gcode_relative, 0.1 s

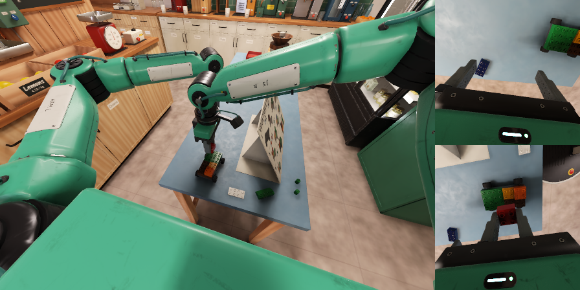R 436 148 178, -1 -1 -100, -100 0 1, 30. L 621 201 172, 0 0 -100, -100 6 0, 110. Base. Head 17 50. Camera 129 25 574, 61 19 -77, 30 -95 0

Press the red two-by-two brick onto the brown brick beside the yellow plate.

T1 G91 G1 X-0.4 Y8.6 Z-21.2 A0.4 B0.1 C-0.8 S19.3
